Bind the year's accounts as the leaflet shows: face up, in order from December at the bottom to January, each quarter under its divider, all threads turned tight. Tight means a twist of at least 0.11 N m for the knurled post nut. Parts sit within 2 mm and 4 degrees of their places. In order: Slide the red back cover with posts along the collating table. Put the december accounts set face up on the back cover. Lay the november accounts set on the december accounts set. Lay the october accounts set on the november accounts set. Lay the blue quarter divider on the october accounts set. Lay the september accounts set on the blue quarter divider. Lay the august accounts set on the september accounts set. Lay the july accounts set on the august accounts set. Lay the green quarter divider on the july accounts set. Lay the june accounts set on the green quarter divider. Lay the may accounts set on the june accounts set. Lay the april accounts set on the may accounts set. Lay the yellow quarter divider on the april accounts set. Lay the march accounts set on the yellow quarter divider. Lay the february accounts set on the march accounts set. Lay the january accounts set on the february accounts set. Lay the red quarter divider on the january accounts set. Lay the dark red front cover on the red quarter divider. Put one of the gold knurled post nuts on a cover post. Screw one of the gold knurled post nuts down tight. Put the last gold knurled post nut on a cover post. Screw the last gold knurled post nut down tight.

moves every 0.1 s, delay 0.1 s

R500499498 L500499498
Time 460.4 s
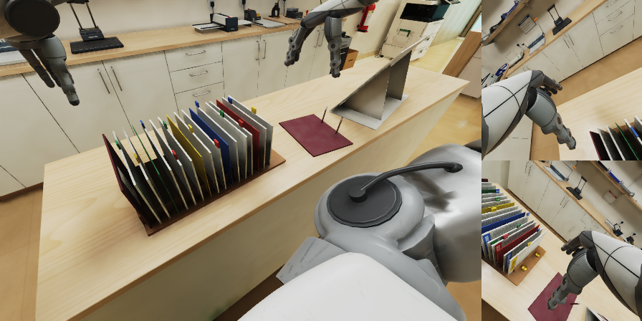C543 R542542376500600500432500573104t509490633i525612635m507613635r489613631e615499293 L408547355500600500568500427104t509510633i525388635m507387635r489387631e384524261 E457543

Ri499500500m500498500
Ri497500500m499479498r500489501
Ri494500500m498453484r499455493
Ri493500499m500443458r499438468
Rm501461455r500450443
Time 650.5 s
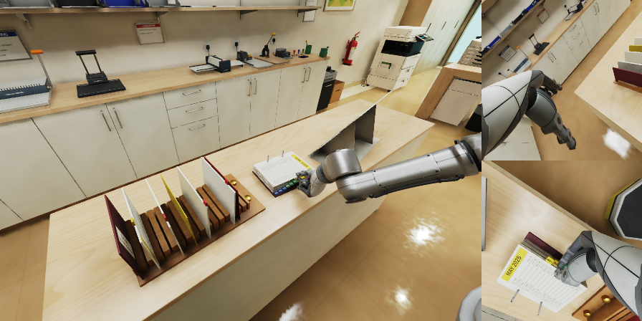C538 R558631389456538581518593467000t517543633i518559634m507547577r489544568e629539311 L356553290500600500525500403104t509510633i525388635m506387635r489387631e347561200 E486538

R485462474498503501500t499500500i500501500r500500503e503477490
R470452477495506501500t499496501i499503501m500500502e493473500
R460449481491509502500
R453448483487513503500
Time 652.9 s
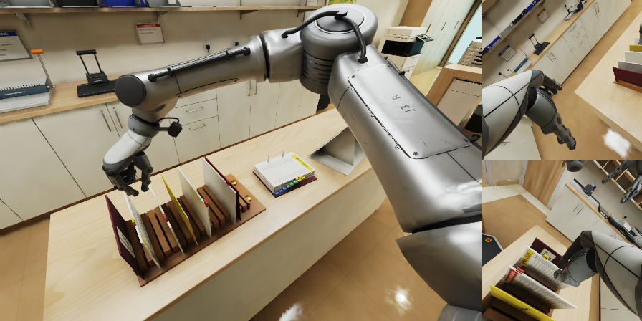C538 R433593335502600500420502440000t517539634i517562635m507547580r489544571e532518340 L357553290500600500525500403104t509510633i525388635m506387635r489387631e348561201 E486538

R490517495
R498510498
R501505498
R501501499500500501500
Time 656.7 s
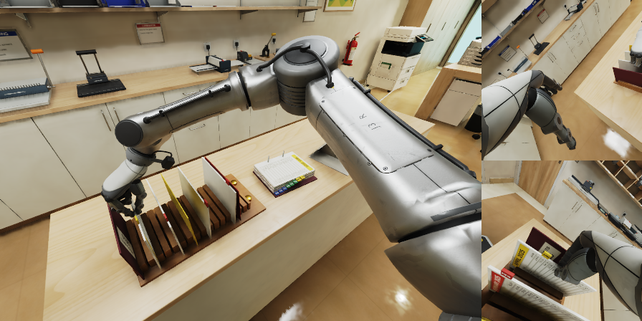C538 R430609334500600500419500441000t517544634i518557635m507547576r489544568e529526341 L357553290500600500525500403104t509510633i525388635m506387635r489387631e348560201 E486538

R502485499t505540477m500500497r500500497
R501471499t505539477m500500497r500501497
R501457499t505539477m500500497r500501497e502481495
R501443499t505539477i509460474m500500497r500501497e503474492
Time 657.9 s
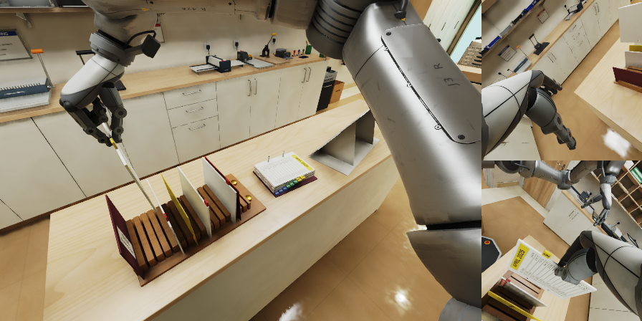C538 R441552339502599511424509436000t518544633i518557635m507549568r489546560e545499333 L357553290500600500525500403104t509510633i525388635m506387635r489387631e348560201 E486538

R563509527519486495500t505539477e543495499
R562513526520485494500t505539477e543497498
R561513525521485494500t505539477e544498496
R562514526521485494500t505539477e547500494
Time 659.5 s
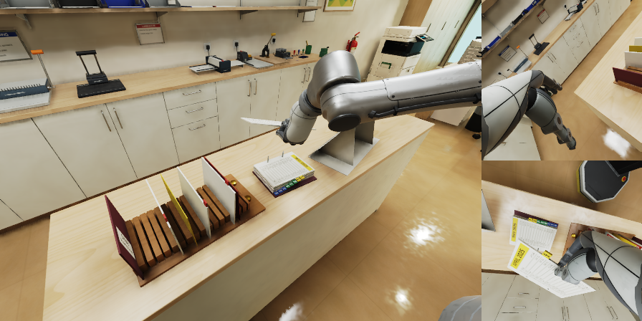C538 R538577388471531590492593465000t518544633i518557635m507549568r489546560e627521307 L356553290500600500525500403104t509510633i525388635m506387635r489387631e347561201 E486538

R543557512519487496500t504539478
R535565506516488496500t504539478
R526568501512490497500t504539478
R516565496508493498500t504539478
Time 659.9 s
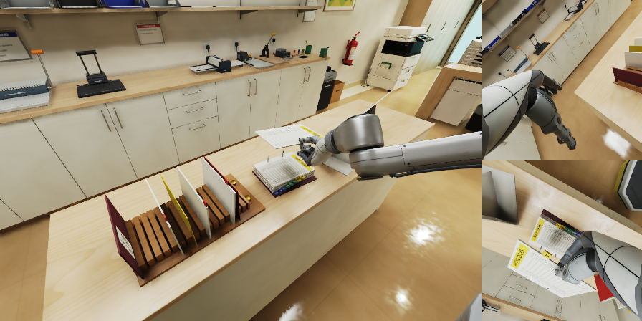C538 R554600393457511589502599488000t518544633i518557635m507549568r489546560e635536302 L356553290500600500525500403104t509510633i525388635m506387635r489387631e347561201 E486538

R509558494t504539478
R505541494502498500500t504539478
R503526495t504539478
R501513496t504539478
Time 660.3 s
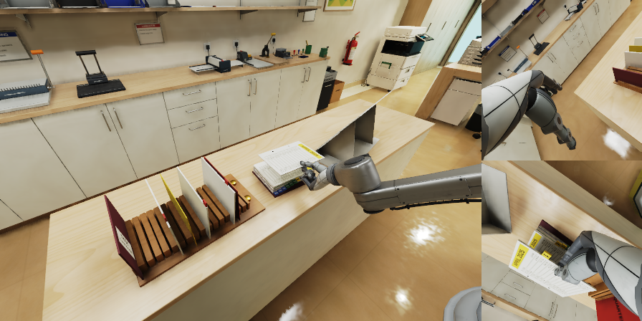C538 R557621392453507588503600494000t518544633i518557635m507549568r489546560e636548303 L356553290500600500525500403104t509510633i525388635m506387635r489387631e347561200 E486538

R500505498t504539478
R500501499t504539478
Rt504539478
Rt504539478
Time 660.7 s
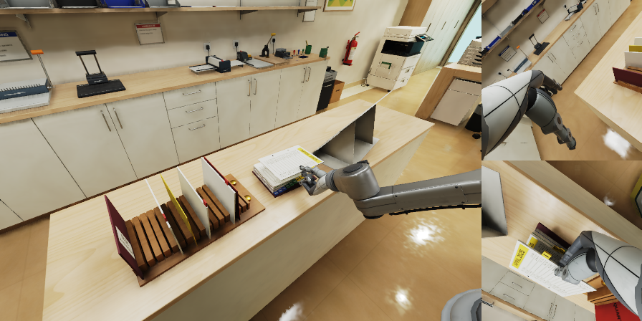C538 R557623392452507588503600494000t518544633i518557635m507549568r489546560e636549303 L356553290500600500525500403104t509510633i525388635m506387635r489387631e347561201 E486538

Rt504539478
Rt504539478
Rt504539478
Rt504539478
R500499499t504539478
Rt504539478
Rt504539478
Rt504539478
Rt504539478i509459472
R499500501t504539478
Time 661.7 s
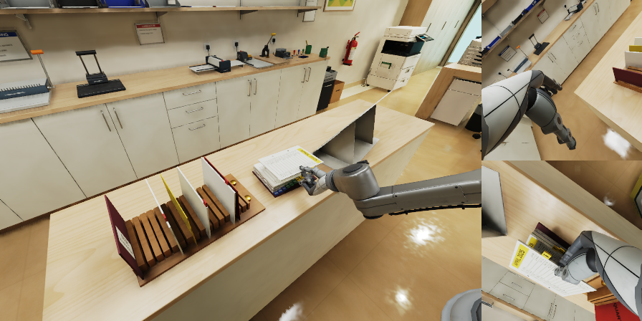C538 R557623392452507588503600494000t518544634i518557635m507549568r489546560e636549303 L356553290500600500525500403104t509510633i525388635m506387635r489387631e347561201 E486538

R496501507t504539478
R493502512499500500500t504539478
R492502514t504539478
R493502512499500501500t504539478
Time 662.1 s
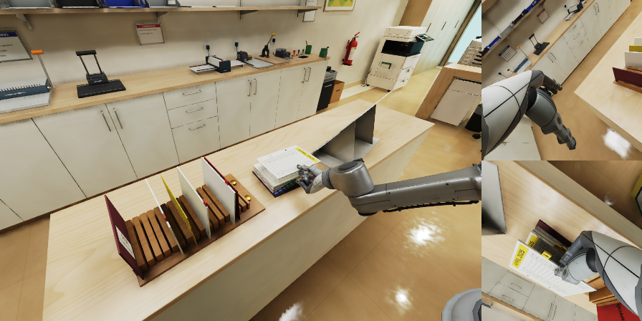C538 R555624396452508587503600493000t518544634i518557635m507549568r489546560e633550307 L356553290500600500525500403104t509510633i525388635m506387635r489387631e347561201 E486538

R496503506t504539478
R499503501500500500500t504539478
R500505499t504539478
R501507499499500499500t504539478
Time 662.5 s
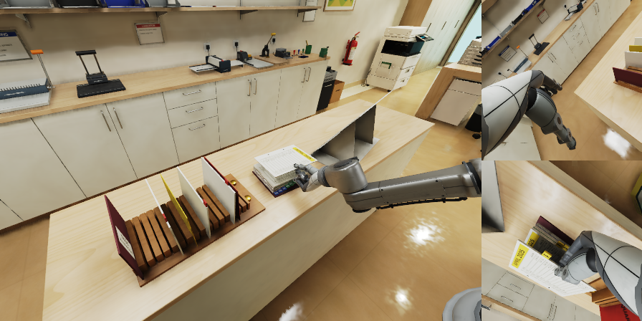C538 R553627398452509587503600492000t518544634i518557635m507549568r489546560e632552309 L356553290500600500525500403104t509510633i525388635m506387635r489387631e347561201 E486538

R501506499498500499500t504539478
R501504499t504539478
R500503499t504539478
R500503499t504538478
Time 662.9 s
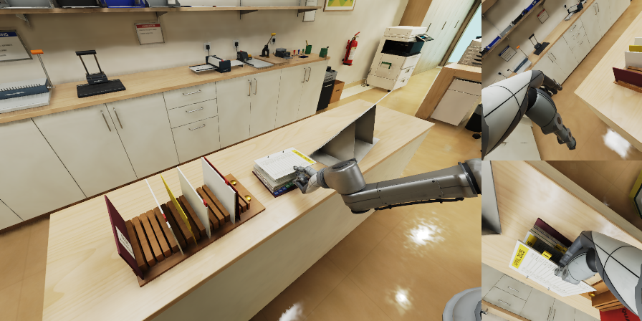C538 R553629398452511587504599490000t518544634i518557635m507549568r489546560e631553310 L356553290500600500525500403104t509510633i525388635m506387635r489387631e347561201 E486538

R500502500t504538478
R500501500500500500500t504539478
R500500500499500500500t504539478
Rt504538478
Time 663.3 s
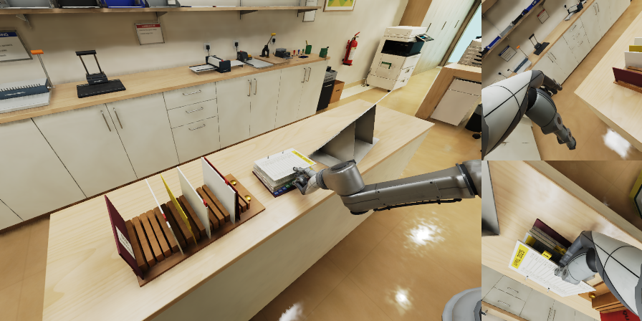C538 R553630398452511587504599489000t518544633i518557635m507549568r489546560e631553311 L356553290500600500525500403104t509510633i525388635m506387635r489387631e347561201 E486538

Rt503538478
R501499499t503538478
Rt503538478
Rt503539478
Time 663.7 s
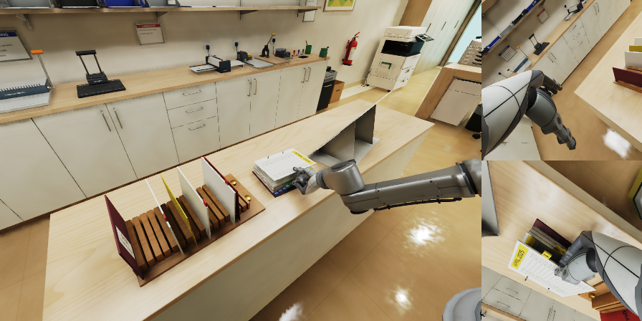C538 R553630398452512587504599489000t518544633i518557635m507549568r489546560e631553310 L356553290500600500525500403104t509510633i525388635m506387635r489387631e347561201 E486538

R500499500497500498500t501525489i505473486
R499499500491500494500t500504499i501495499
R499500500488500491500t500500499i500501500
R501501496489500492500t500500499
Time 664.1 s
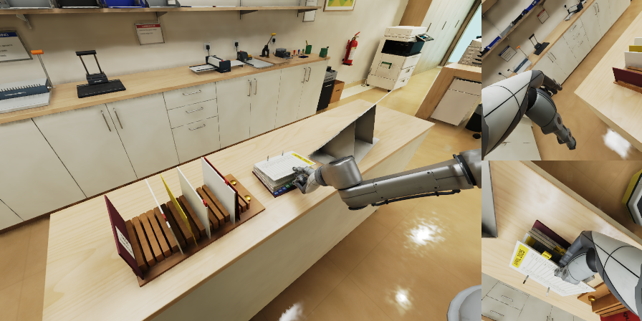C538 R553631398453526585512597478000t517542634i518559636m507549568r489546560e627545315 L356553290500600500525500403104t509510633i525388635m506387635r489387631e347561201 E486538

R503502493491501495500t500500499i500500499
R505502491492501496500t500499500i500500499
R506501490493500496500i500501499e492482505
R506500490e497487501
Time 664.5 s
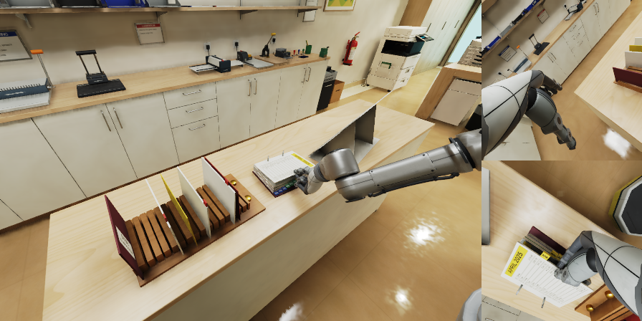C538 R555632394455537582518593468000t517541633i518561635m507549568r489546560e624538317 L356553290500600500525500403104t509510633i525388635m506387635r489387631e347561201 E486538

R507497487
R508492481t500499500m500499503r500499503
R503482478499501500500t500499501i500501501m500498505r500499506
R486468481497503501500t500499501m500499508r500499507
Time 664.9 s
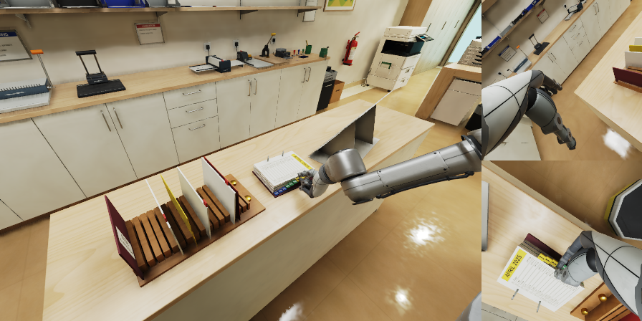C538 R557627387456538582517593466000t517540634i518562635m507547572r489545564e627534312 L356553290500600500525500403104t509510633i525388635m506387635r489387631e346561201 E486538

R467456488494506502500i499500501m500500505r500499506
R454451494488512503500t500499500i499500500r500499505
R449452498483517503500m500500502r500499503
R446454497480520504500m500500502r500499502
